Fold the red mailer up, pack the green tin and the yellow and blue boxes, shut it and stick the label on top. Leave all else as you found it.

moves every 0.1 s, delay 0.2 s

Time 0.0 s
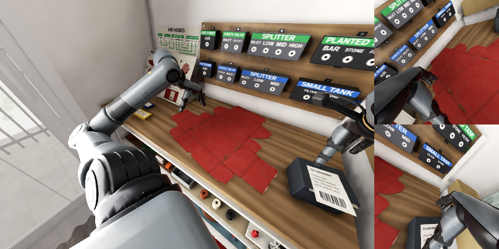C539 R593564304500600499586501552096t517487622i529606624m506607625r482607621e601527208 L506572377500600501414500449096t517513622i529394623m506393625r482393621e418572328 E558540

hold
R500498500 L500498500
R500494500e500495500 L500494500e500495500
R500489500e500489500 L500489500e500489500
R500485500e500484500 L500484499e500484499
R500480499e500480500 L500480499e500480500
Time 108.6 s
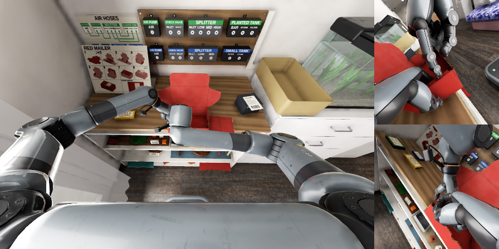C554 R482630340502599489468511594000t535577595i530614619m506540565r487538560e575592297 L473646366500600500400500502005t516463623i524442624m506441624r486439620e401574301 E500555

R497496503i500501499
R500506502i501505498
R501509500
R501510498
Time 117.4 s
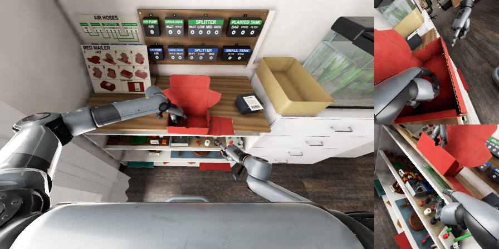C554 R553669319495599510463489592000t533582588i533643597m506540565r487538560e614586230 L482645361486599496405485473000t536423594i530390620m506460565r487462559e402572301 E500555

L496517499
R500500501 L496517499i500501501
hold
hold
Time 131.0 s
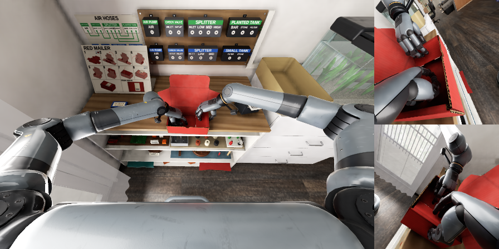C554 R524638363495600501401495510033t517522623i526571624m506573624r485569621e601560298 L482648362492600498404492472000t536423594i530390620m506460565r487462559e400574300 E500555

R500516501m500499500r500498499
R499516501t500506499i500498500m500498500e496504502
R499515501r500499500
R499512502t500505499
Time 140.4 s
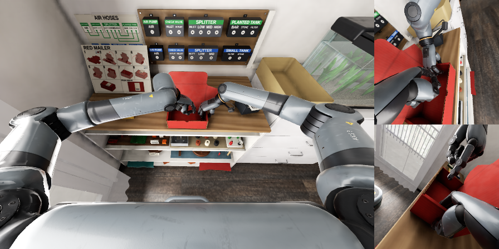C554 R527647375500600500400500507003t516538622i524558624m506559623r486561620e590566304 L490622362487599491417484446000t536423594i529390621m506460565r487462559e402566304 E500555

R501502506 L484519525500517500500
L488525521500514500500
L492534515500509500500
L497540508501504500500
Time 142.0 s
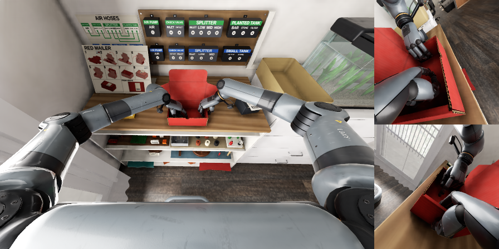C554 R528647378500600500400500507003t515538622i524557624m506559623r486560620e588567306 L482648376490599497404490472000t536423594i530387619m506460565r487462559e411575306 E500555

Li500504502
R501503499 L499515496i500505502 B501500499
R501503497 L499515494 B504500499
R500502494 L499515491 B507500500
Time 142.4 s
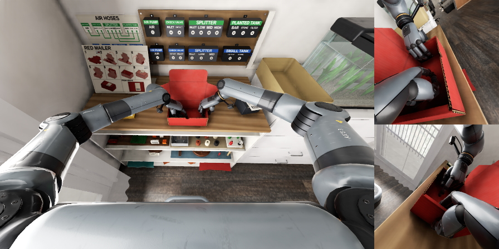C554 R528647378500600500400500507003t516538622i524557624m506559623r486560620e588567306 L482648376491600497404490473000t536423594i530388620m506460565r487462559e410575306 E500555

R500503492 L499515489i499505502 B509500500
R501503490 L499515487i499506502e498498500 B511500500
R501503488 L498515486 B512500500
R501503487e511493495 L498515485 B513500500
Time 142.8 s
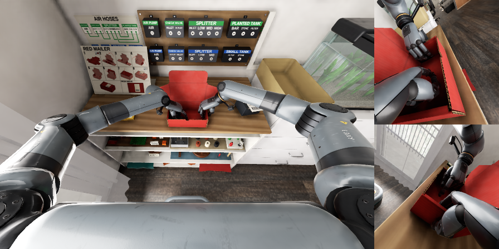C554 R528647373500600500400500506003t516538622i524557624m506558623r486560620e592566304 L482648372491600497404491472000t536423594i530389620m506460565r487462559e407575304 E500555

R501503486e511494494 L498515483i499506503 B515500501
R501503486e511497493 L498515483i499507503 B515500501
R500503487e510497493 L498515484 B514500500
R500503487 L498515484 B514500500
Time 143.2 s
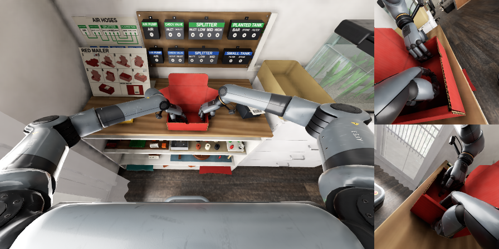C554 R528647368500600500400500506003t516538622i524557624m506558623r486560620e596564302 L482648366491600497404491473000t536423594i530389620m506460565r487462559e403574302 E500555

R500503488 L498515485i499506502 B513500500
R500503490 L497515488 B511500500
R501503493 L497515490i499506502 B509500500
R501503495 L498515492i499507502 B506500500
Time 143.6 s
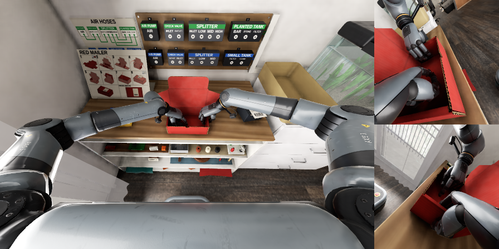C554 R527647362500600500400500506003t516538622i524557624m506558623r486560620e600563299 L482648360491600497404491473000t536423594i530389620m506460565r487462559e400574300 E500555

R500503498 L498515495 B504500500
hold
hold
hold
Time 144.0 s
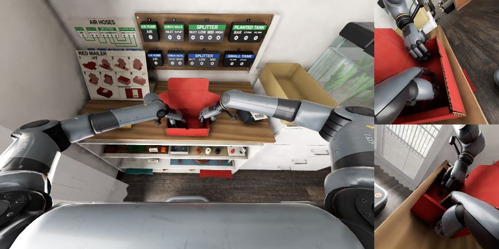C554 R527647360500600500400500506003t516538622i524557624m506558623r486560620e600563298 L482648359491600497404491473000t536423594i530390620m506460565r487462559e399574299 E500555

R500502502 L500502502500500500500
Re501514494 Li499507503
Re501527488 L501501502
Re499531486 Li500501500
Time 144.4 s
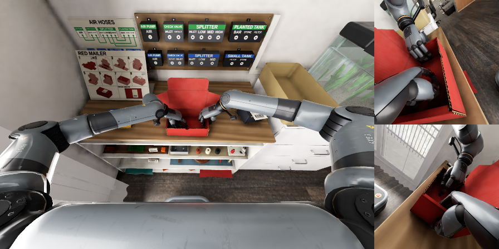C554 R527647360500600500400500506003t516538622i524557624m506558623r486560620e601565296 L482648358494600498404494473000t536423594i529394622m506460565r487462559e398574297 E500555

Re496532486 Li500501500
R500502501500500500500e494532486 Li500499500
Re491532486 Li500498500
Re488532486 Li500497499
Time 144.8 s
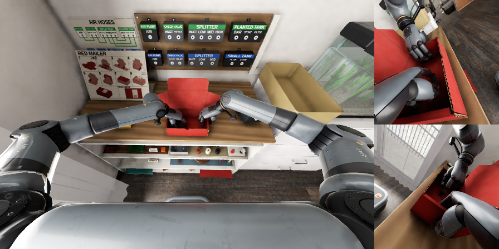C554 R527647360500600500400500506003t516538622i524557624m506558623r486560620e599578290 L482648358493600498404492473000t536423594i529395622m506460565r487462559e398574298 E500555

Re485532486 Li500499499
Re484528488 Li500498499
Rt507528486i499484493m500488493 Li500496499
hold
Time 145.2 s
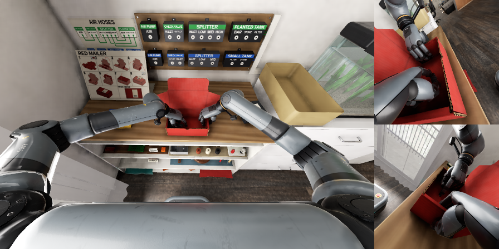C554 R527647360500600500400500506003t516538622i524557624m506558623r486560620e593591285 L482648358492600498404492473000t536423594i529393622m506460565r487462559e399574298 E500555

Li500496499
hold
Li500497499
Rt503516494i500491497m500493497r500499500 L500503500i500497499
Rt500502500i500499500m500499500r500499500 L499506500i500497498
R500497501500501500500t500499500i500501500m500501500r500501500 L498509499
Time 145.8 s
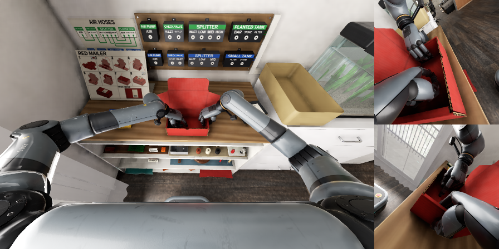C554 R527647360500600500400500506004t516538622i524557624m506558622r486560620e593592285 L482648358492600498404492473000t536423594i530389621m506460565r487462559e399574298 E500555

R501486501500503501500t500499500i500502500m500502500r500502500 L498512499
R501472501500504502500t501499499m500502499r500503500 L498513499i500501500
R501461501500505502500t501499499i500503500m500503500r500503500 Li500501500
R503458502500509502500t501491500i501508500m500509501r499508500 L500511499i500504502
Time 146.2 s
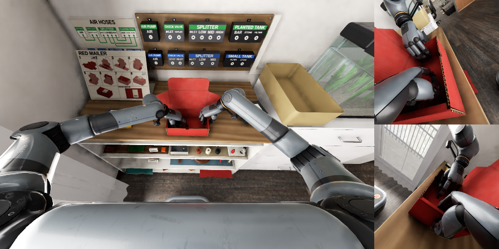C554 R527638360498600500401498511010t516534623i525559624m506560622r486562620e595591284 L482650359495600499404495473000t536423594i530386618m506460565r487462559e399575298 E500555

R505464503499513502500t501485500i501512500m500513501r499511500 L500511499i500505502
R506472503498516502500t500487501m500510502r499509501 Li499506503
R506478503498517501500t500494501i501506501m500504501
R506482503499517500500m500501501
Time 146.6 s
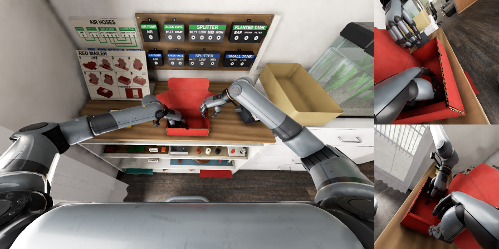C554 R529622361496600500405496531035t517521623i526571624m506573624r485573621e600587282 L482649359496600499404496473000t536423594i530387619m506460565r487462559e398575297 E500555

R507483503499517500500i500501500 Li500503502
R506484503498517501500 L498511499i500504502
R505484503498517501500 Li500505502
R506484503499517500500 Li499506503
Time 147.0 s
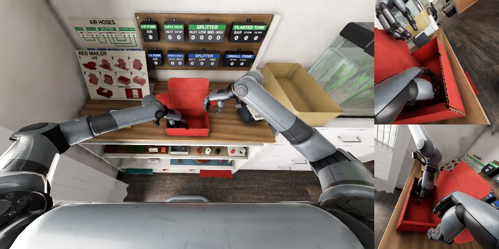C554 R531615361496600499415497552036t517520624i526572625m506573625r485573621e604586279 L482649359496600499404496473000t536423594i530387620m506460565r487462559e398575297 E500555

R506485503499517500500
R506485504499517500500 Li499507503
R506484505499517500500 Li500505502
R505485507498518501500
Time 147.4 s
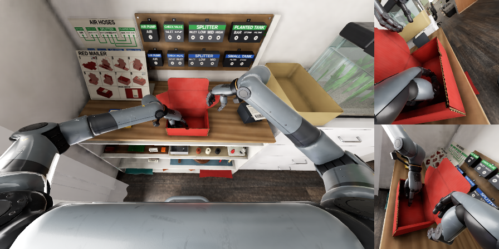C554 R533608361495600499431497572036t517521624i526572625m506573625r485573621e605586277 L482649359496600499404496473000t536423594i530388620m506460565r487462559e398575297 E500555

R504486509498517501500
R503487511499517500500e493502508
R503488513499517500500
R503488514499517500500 Li500505502
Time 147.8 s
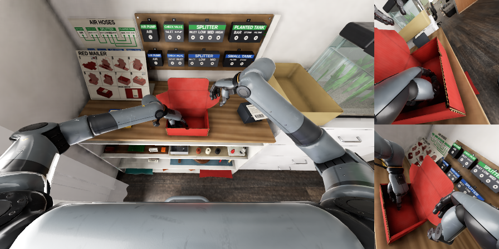C554 R535601364494600499453498588036t517521624i526572625m506573625r485573621e604586279 L482649359496600499404496473000t536423594i530388620m506460565r487462559e398575297 E500555

R503488514499517500500 Li499506502
R502488515499517500500
R502488515498517500500
R503488515498517500500 Li499508502
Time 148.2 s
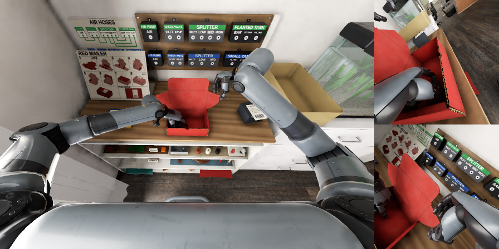C554 R536595369493600499478500597036t517521624i526572625m506573625r485573621e600585285 L482649359496600499404496473000t536423594i530388620m506460565r487462559e398575297 E500555

R503488515499517500500 L498512499
R502491512499514500500 Li499509502
R501496507500507500500 Li499509503
Li499509503
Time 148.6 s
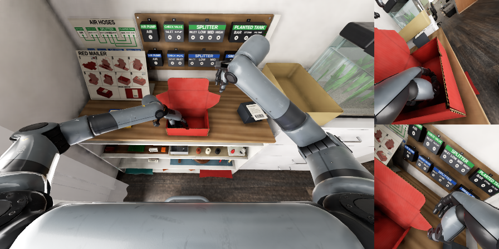C554 R537589375493600498502502600036t517521624i526572625m506573625r485573621e595582292 L482649359496600499404496473000t536423594i530388619m506460565r487462559e398575297 E500555

Li499508503
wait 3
R501502503
Li499510504
hold
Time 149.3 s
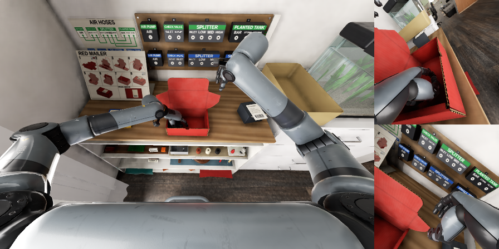C554 R537589375493600499504501600036t517521624i526572625m506573625r485573621e595582292 L482649359496600499404496473000t536423594i530388619m506460565r487462559e398575297 E500555

Li499511504
Li499511504
R499502503499500500500
R487502508 Li499511504
R474501513498500500500 Li499511504
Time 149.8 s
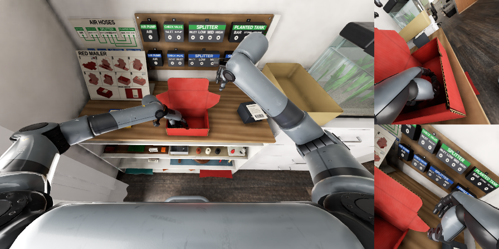C554 R537589375493600499504502600036t517521624i526572625m506573625r485573621e595582292 L482649359497600499404496473000t536423594i530389620m506460565r487462559e398575297 E500555

R467501512
R467501508
R468501504
R470501502 Li499510503
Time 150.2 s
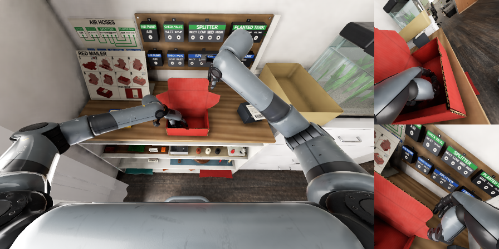C554 R525589379493600497504504600036t517521624i526572625m506573625r485573621e586581300 L482649359497600499404496473000t536423594i530389621m506460565r487462559e398575297 E500555

R481501502
Li499510503
R500502503 Li499511503
hold
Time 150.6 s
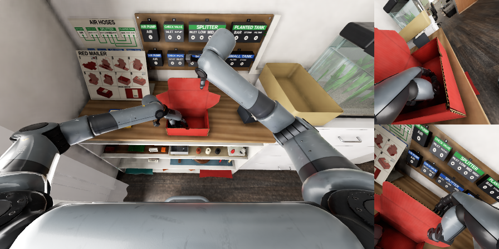C554 R516589379493600497504503600036t517521624i526572625m506573625r485573621e581580303 L482649359497600499404496473000t536423594i530389620m506460565r487462559e398575297 E500555

Rt500503500i500498500m500497500r500497500 Li499512503
R500501502t500506500i500496500m500495500r500494500
Ri500496500m500494500
Rt500505500i500496500m500494500r501494500
